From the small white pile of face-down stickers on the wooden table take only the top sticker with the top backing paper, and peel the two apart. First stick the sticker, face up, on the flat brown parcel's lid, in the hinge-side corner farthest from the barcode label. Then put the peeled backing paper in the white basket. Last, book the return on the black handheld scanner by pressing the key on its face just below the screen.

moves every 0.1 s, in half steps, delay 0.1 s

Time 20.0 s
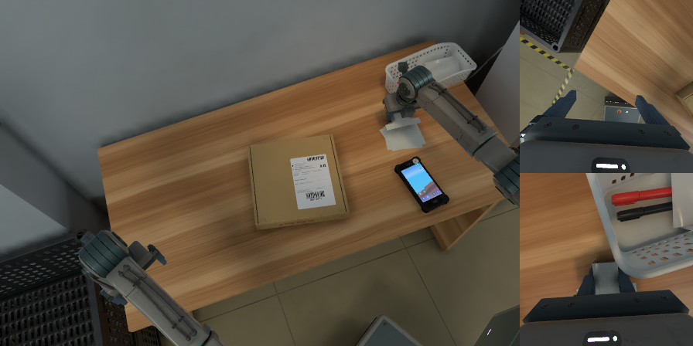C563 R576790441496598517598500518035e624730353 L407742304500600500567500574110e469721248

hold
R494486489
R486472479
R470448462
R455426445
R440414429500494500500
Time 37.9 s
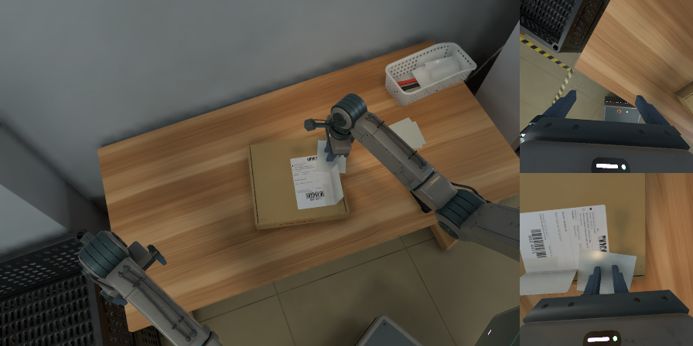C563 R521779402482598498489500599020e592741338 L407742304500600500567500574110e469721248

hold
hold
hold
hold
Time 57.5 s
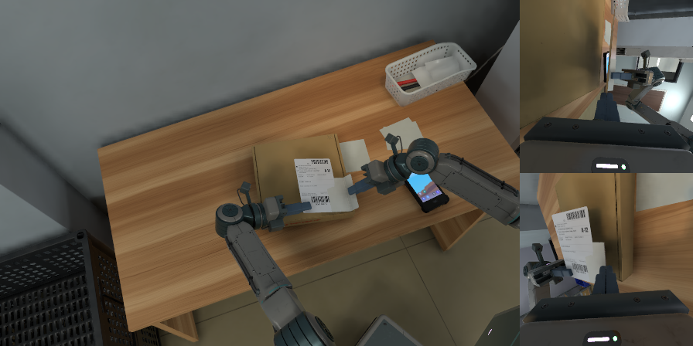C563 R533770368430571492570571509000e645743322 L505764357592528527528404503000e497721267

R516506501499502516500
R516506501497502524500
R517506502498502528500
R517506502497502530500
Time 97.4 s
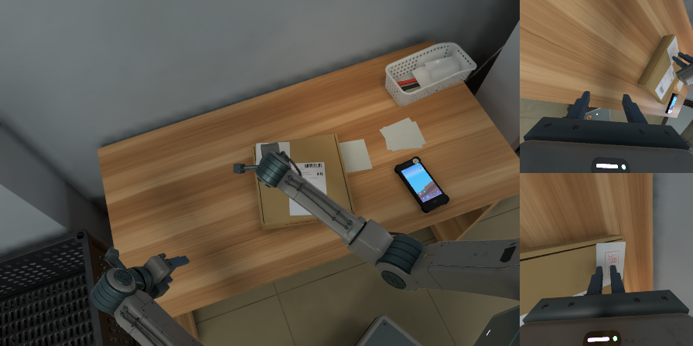C563 R479773398493582556490443582013e554738311 L421759315534585540568448552060e471730236

R500510524
R501504514
hold
hold
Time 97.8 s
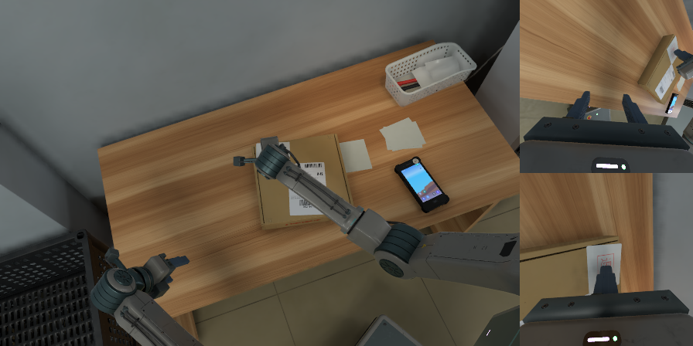C563 R479776403493583556490444582000e554736316 L421759315534585540568448551060e471730236

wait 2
R499498501
R496500504
R493502510
R491504513
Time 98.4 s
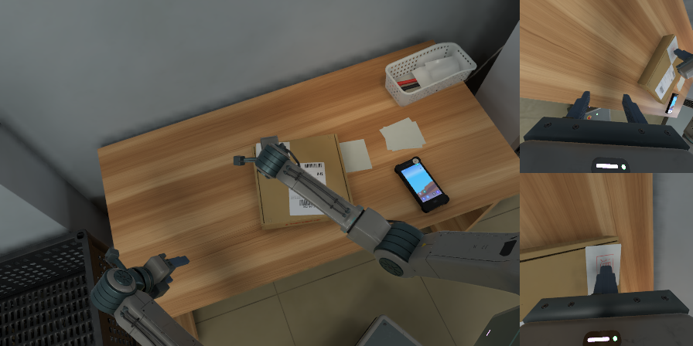C563 R478776404493583556490444582000e553736317 L421759315534585540568448551060e471730236

R492504512
R495504509
hold
R500498503
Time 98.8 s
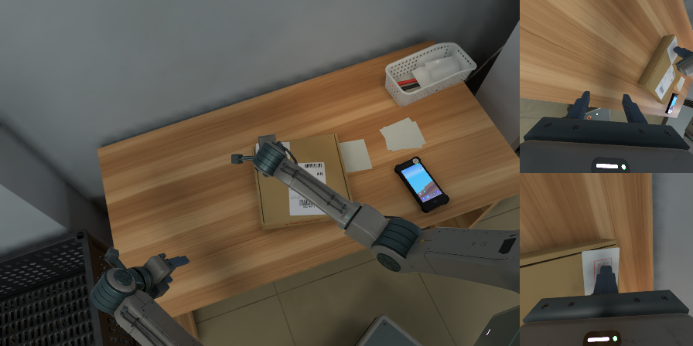C563 R477777406493583556490444582000e552734319 L421759315534585540568448552060e471730236

hold
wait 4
R501498499
R501500499
hold
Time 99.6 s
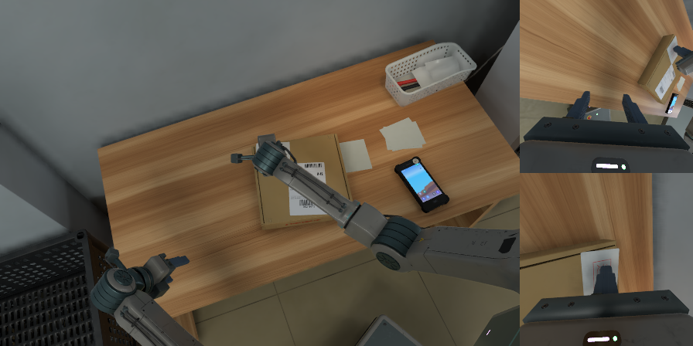C563 R477777406493583556490444582000e552734319 L421759315534585540568448551060e471730236

hold
hold
R503500500
hold
hold
R501498499
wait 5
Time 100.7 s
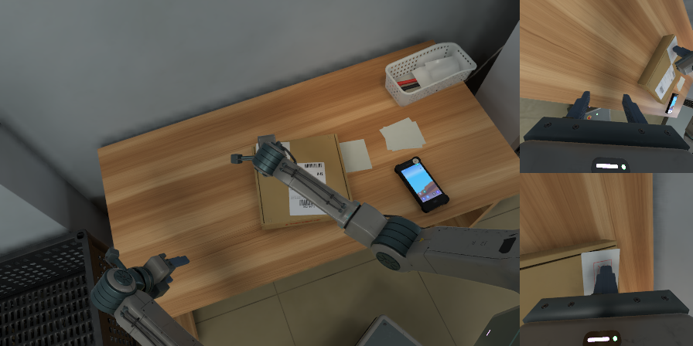C563 R476778406493583556490444582000e552734319 L421759315534585540568448551060e471730236

R503498497500498500500
R503496494500494500500
R502498491500490500500
R502498489500488500500
R502498489500488500500
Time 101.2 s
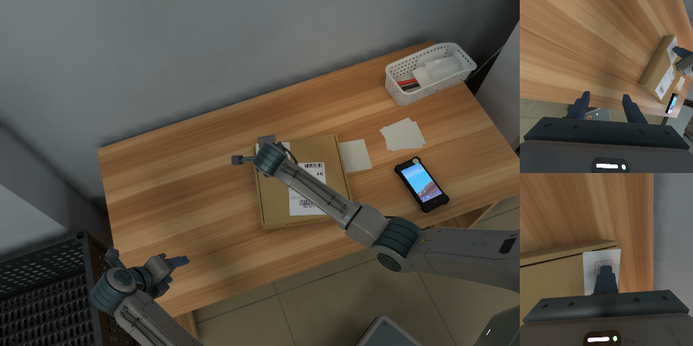C563 R477778405491583556487444582000e552734319 L421759315534585540568448551060e471730236

R501498490499490499500
hold
R501498496500496500500
hold
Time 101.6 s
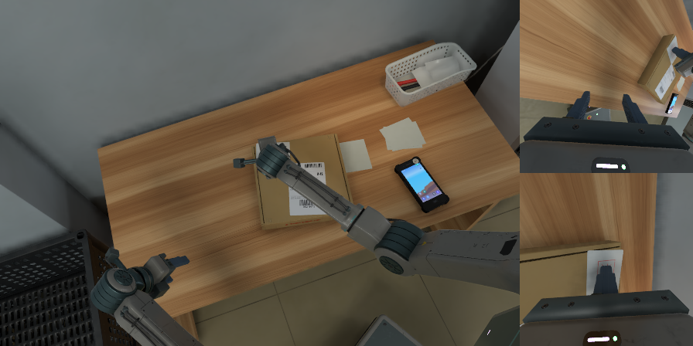C563 R476778404489583555483444581000e554736317 L421759315534585540568448551060e471730236

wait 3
R501500499
hold
R501502499
hold
hold
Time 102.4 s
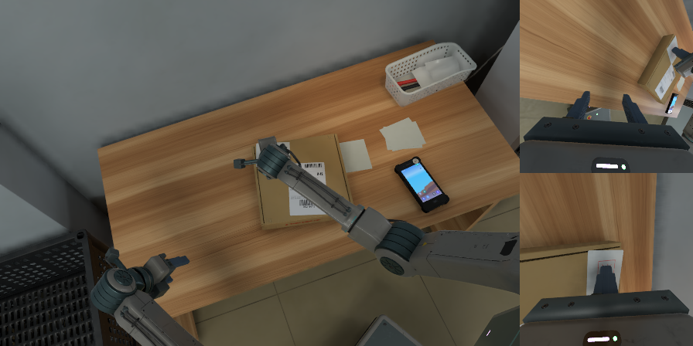C563 R476778404488582555483443581000e554736317 L421759315534585540568448551060e471730236

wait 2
R501496499
R504490498
R514486502
R527486506
R539490511
R542498511
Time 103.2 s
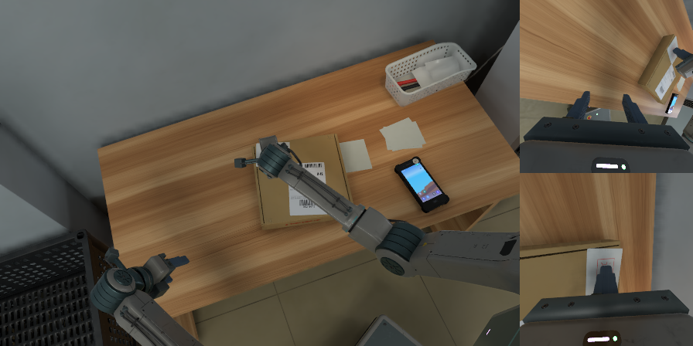C563 R478777404488583555483444581000e555737317 L421759315534585540568448551060e471730236

R531502507
R519506503
R507506501
R503506500
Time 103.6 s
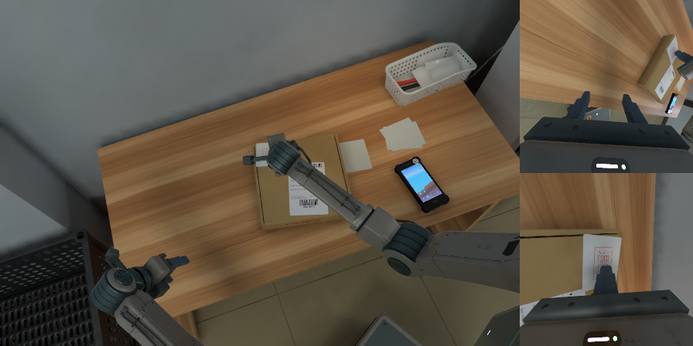C563 R483777406488583555483444581000e559739317 L421759315534585540568448552060e471730236

hold
R503502500
hold
hold
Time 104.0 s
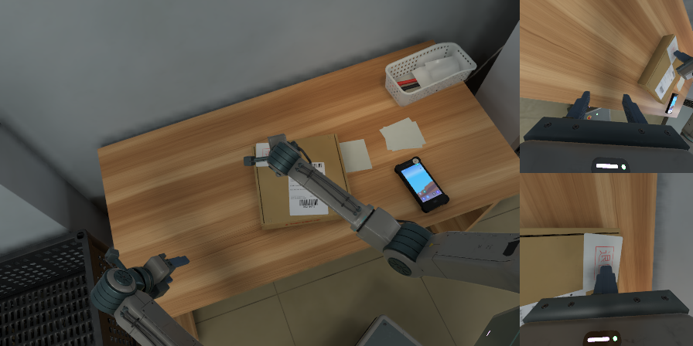C563 R483778406488582555483443581000e559739317 L421759315534585540568448551060e471730236

hold
hold
R503504500
hold
R503506500
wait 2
R503492500
R506478500497500500510
R527460500492502500507
R555448499485504502511
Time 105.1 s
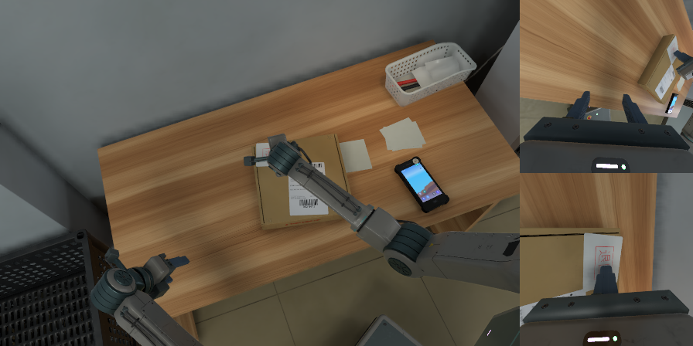C563 R483777406488583555483444581000e559739317 L421759315534585540568448551060e471730236

R589454498475506504500
R613470498468508506518
R627484500462508506500
R635494501459508506509
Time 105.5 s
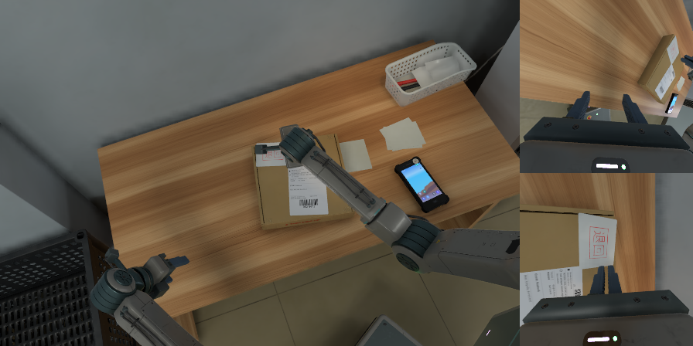C563 R494771406488588546486452587016e566741321 L421759315534585540568448551060e471730236

R636496500458506505500
R637500501458504505507
R636502503458500505500
R636506506458498505507
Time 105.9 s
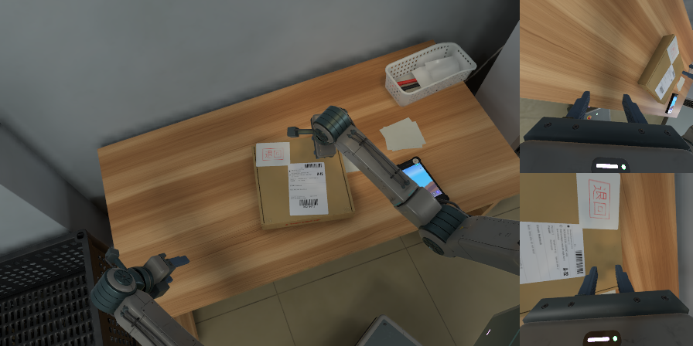C563 R514770406487595527491472595032e584744331 L421759315534585540568448552060e471730236

R630518506458496505500
R621532505461494505500
R589554503470496503500
R555570502
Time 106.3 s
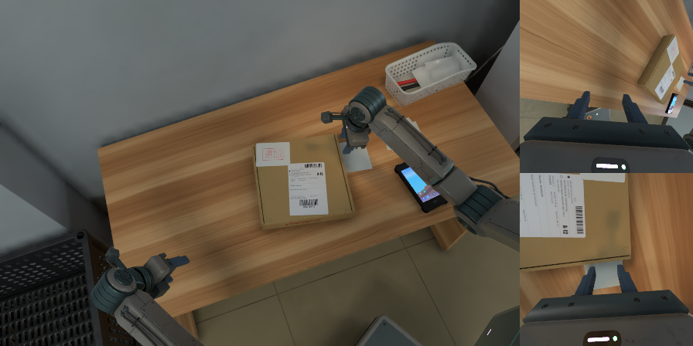C563 R534773407484599505489493599039e605741341 L422759315534585540568448552060e471730236

R525568499
R510554498497500500500
R503530497
hold
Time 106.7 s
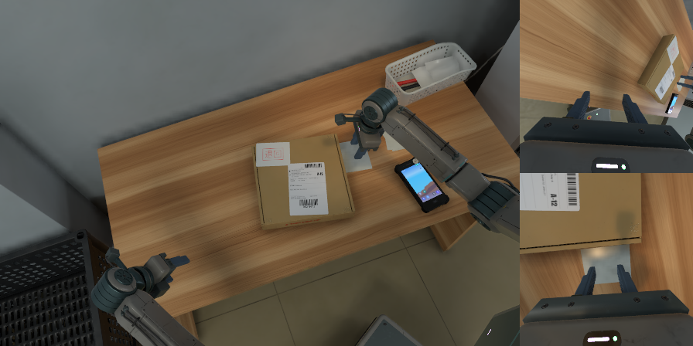C563 R541784407483599497488501599039e611740342 L422759315534585540568448552060e471730236

hold
hold
hold
hold
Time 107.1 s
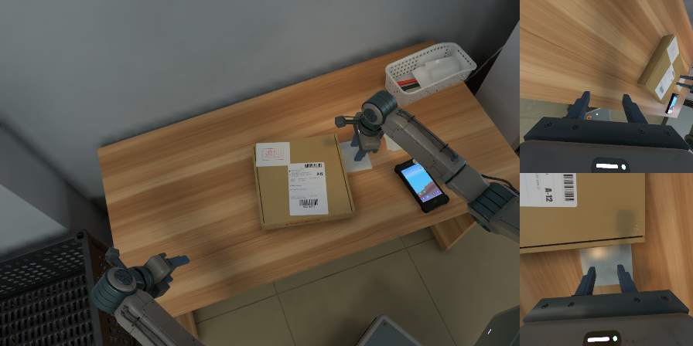C563 R542786407483599497488501599039e611740341 L422759315534585540568448552060e471730236

hold
hold
R497496497
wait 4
R500500500
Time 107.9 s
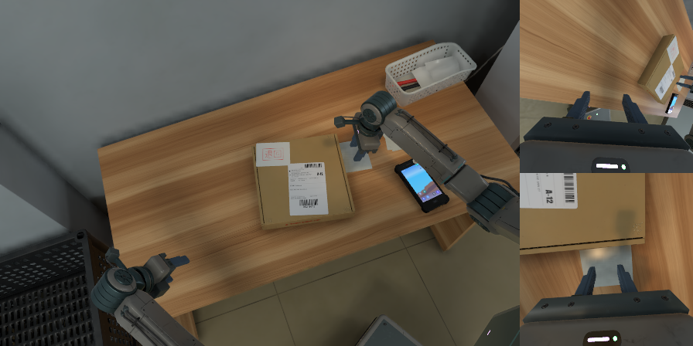C563 R541786407483599497488501599039e610741341 L422759315534585540568448552060e471730236

R502504504501500501500
R500510508
R501514514
R501512514503500500500
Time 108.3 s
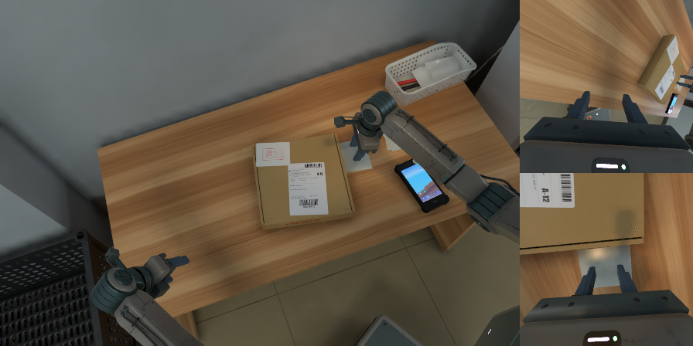C563 R541787408483598497488501599039e610740341 L422759315534585540568448552060e471730236

R500510511
hold
hold
hold
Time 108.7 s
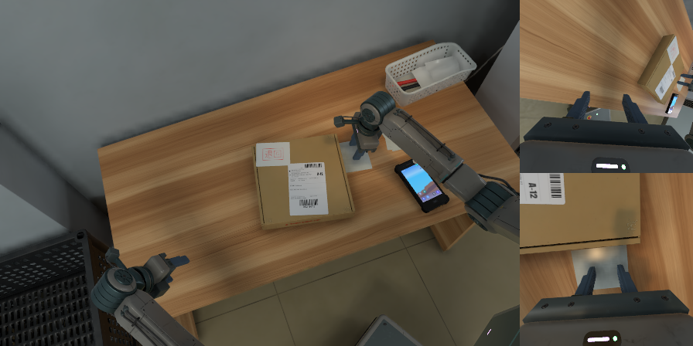C563 R541789410483598498488500599039e609740342 L421759315534585540568448552060e471730236

hold
R500498500
hold
R500500500
R499502499
R500502497
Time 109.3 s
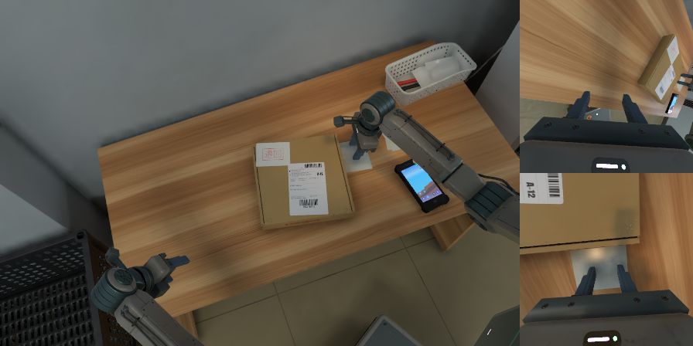C563 R541789410483598498488500599039e609740342 L422759315534585540568448552060e471730236

R500502497
R501502499
R501504499
R501504499
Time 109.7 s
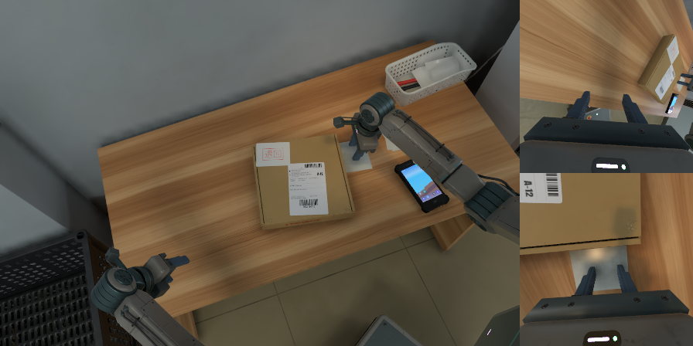C563 R541790410483598498488500599039e609740342 L422759315534585540568448552060e471730236

R500504497
R501496499
hold
hold
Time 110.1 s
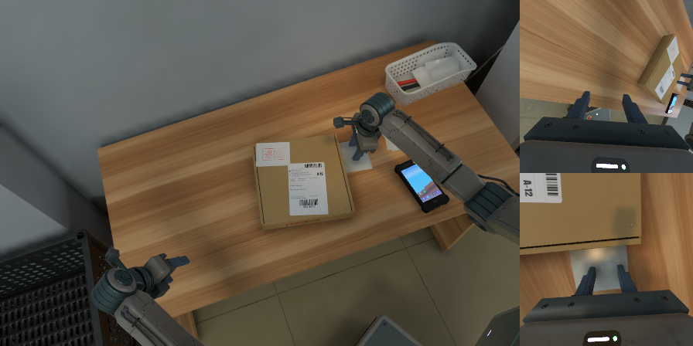C563 R541790410483598498488500599039e609740342 L422759315534585540568448551060e471730236

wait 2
R500496497
R500498497
R499500499
R500502494
R501504487
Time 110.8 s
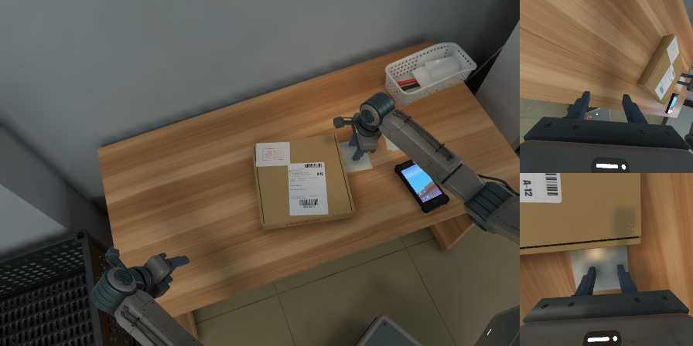C563 R541790410483598498488500599039e609740342 L422759315534585540568448552060e471730236

R506504473500498500500
R512502454500496500500
R516502438500494500500
R519502426500494500500
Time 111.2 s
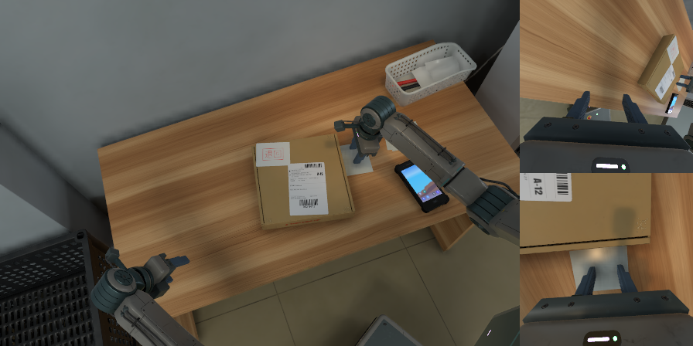C563 R542790406483598498487500599039e610741340 L421759315534585540568448552060e471730236

R519502420500494500500
R519502417500492500500
R519502417500492500500
R519502417500492500500
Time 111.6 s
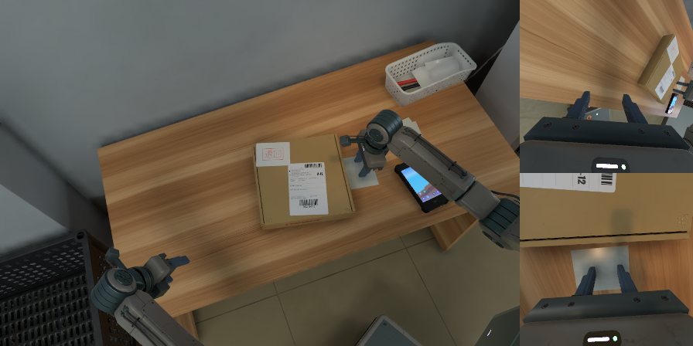C563 R544790395483598498484499599039e617745333 L422759315534585540568448551060e471730236

R519502417499492501500
R519502417
R519502417499494501500
R519502417500494500500
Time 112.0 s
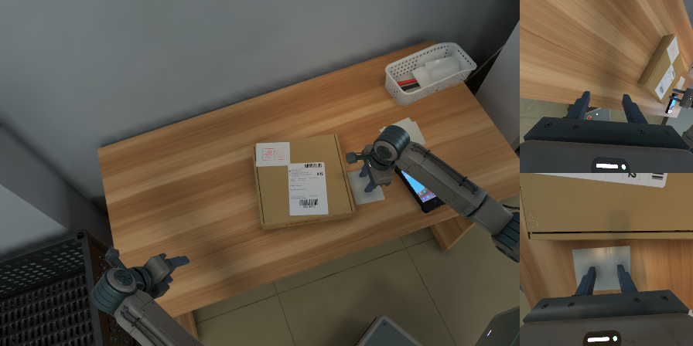C563 R547790382483598497480500598039e623748326 L421759315534585540568448551060e471730236

R519502420500492500500
R517502426500492500500
R513500439
R511500453500496500500
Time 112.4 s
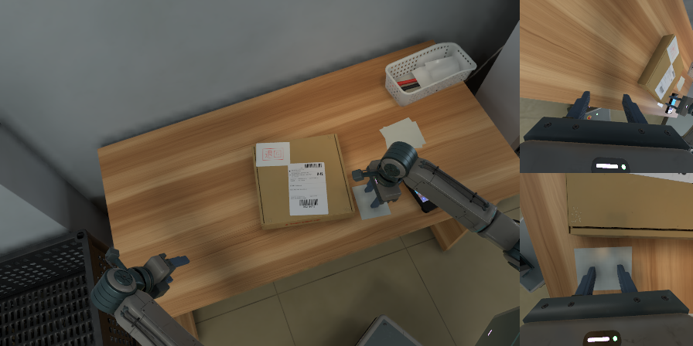C563 R550790370483598496476500597039e629750317 L422759315534585540568448551060e471730236

R507500471
R504500484
hold
hold
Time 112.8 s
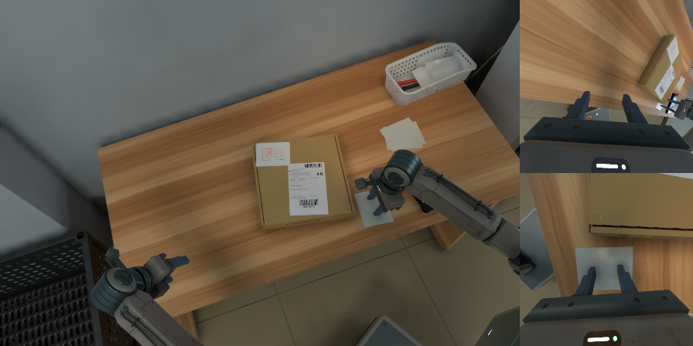C563 R551790365483598496475500597039e631751313 L421759315534585540568448552060e471730236

R501500499
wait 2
R503500497
R504500493500498500500
R508500486500496500500
R512502475500494500500
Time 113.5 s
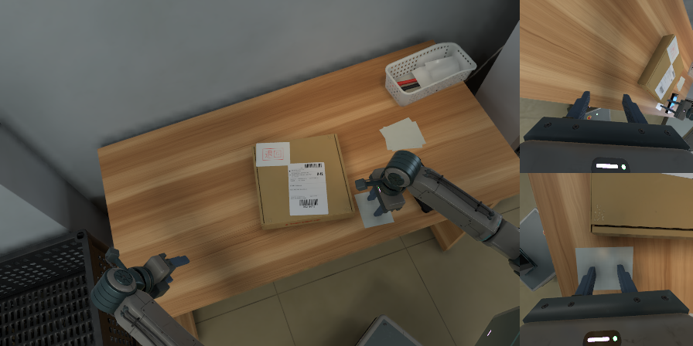C563 R551790365483598496475500597039e631751313 L421759315534585540568448552060e471730236

R516500465500492500500
R519502458500490500500
R521500454500488500500
R521500454500488500500
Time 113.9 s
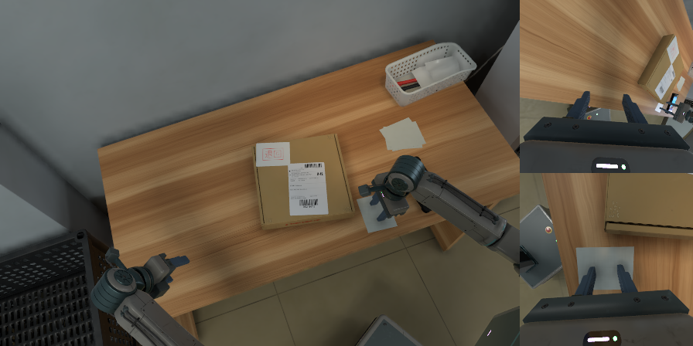C563 R553790360483598495471500596039e634751310 L422759315534585540568448551060e471730236

R519500455500488500500
R519502458500490500500
R517500464500492500500
R512502473500494500500
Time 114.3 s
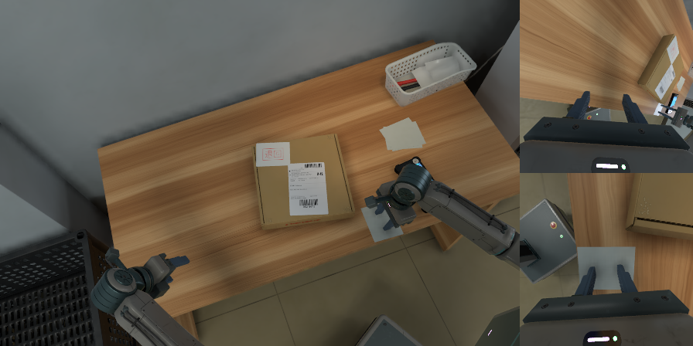C563 R556790353483598494465500594039e638751305 L421759315534585540568448552060e471730236

R508502483
hold
hold
hold
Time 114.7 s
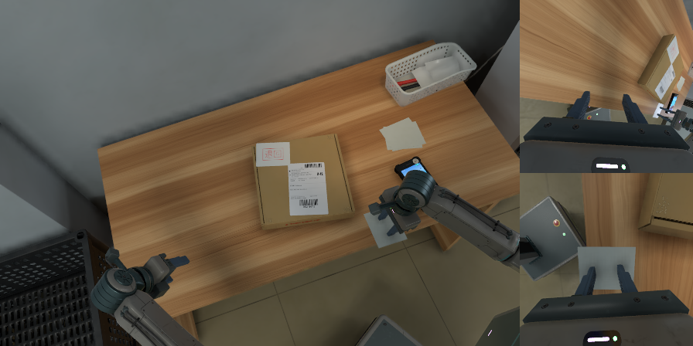C563 R557790350484598494463500593039e639751302 L421759315534585540568448551060e471730236

hold
R501502496
R503500494
hold
R501496496
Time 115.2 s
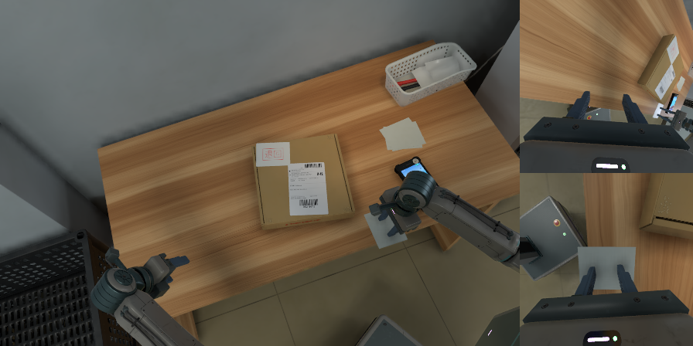C563 R558790350484598493463500593039e640751302 L421759315534585540568448551060e471730236

R500484500
R500470500501500501500
R501462496512504505500
R504462487524510509503
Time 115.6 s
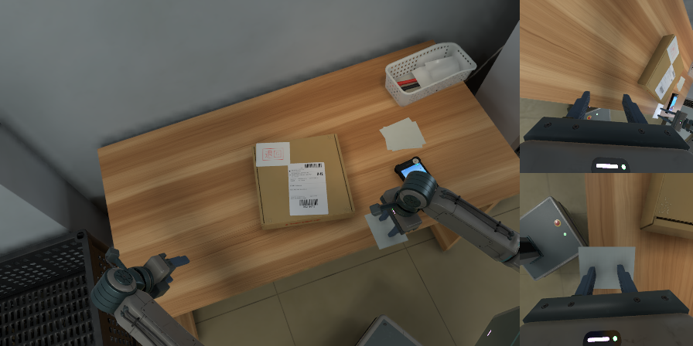C563 R558789349484598494463500593039e640751302 L421759315534585540568448552060e471730236

R506468479535514513500
R509474473542518514500
R510478471545518516500
R510480471546518515500
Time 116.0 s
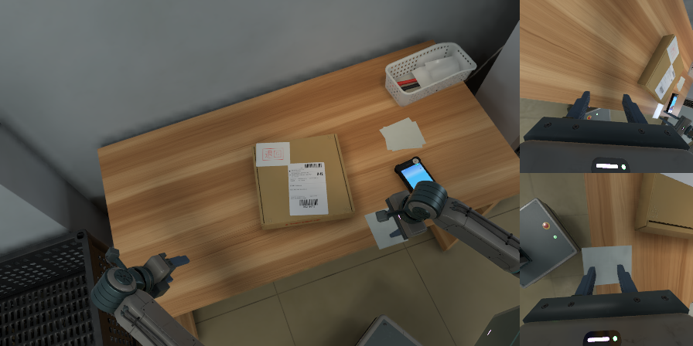C563 R558784347479597509469484594039e644751294 L422759315534585540568448552060e471730236

R512482473546514515500
R512486473547512514500
R513490471549510512500
R514494470550506511500
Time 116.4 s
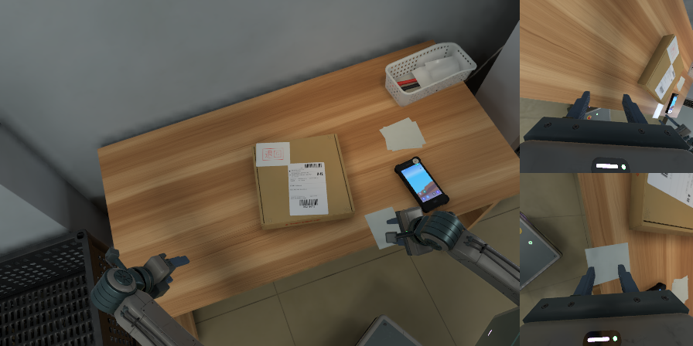C563 R560781343473590534479459589042e646750271 L421759315534585540568448552060e471730236

R514496470550502508503
R514502470550500508500
R514506470550496505500
R511508470550496505500
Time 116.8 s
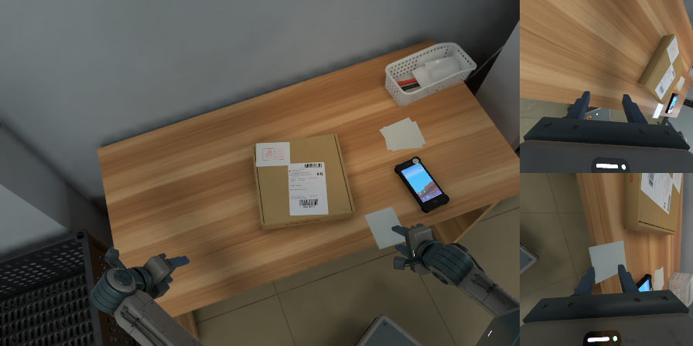C563 R562781338470576557484437576042e643743244 L421759315534585540568448551060e471730236

R509510476545494504500
R503512481541494502500
R498516496530494503500
R493516507
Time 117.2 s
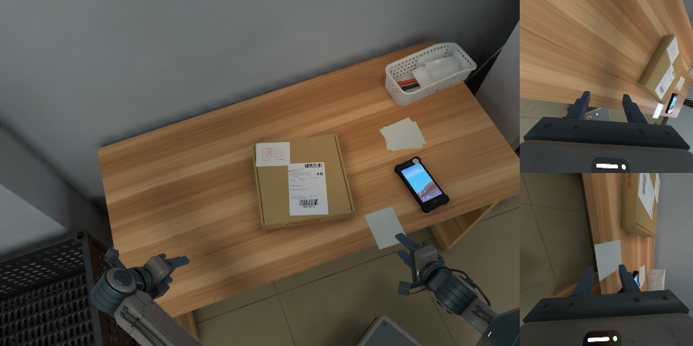C563 R563783335467559574483420557045e641735228 L421759315534585540568448551060e471730236

R495512512
hold
hold
hold
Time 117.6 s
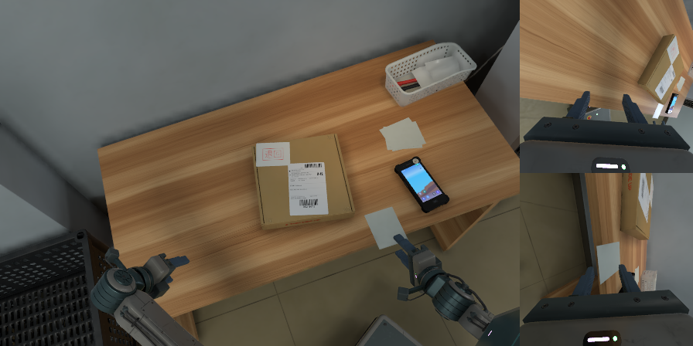C563 R562785336465553577483415550045e642735229 L421759315534585540568448552060e471730236

hold
hold
hold
R501500501
hold
